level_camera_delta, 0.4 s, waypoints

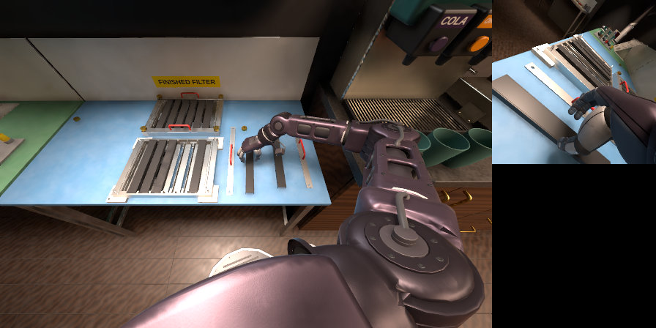R 15 529 379, -1 100 0, -100 -1 1, 36, tips 12 15 105, 20 63 105, 5 64 106, -8 34 55, -18 33 50. Base. Head -20 56. Camera 574, 0 83 56, 100 0 0

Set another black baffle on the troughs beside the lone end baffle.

R500529499500500499504t501498500i500502500m500502500r500500500l500500499 B500500500 E501500
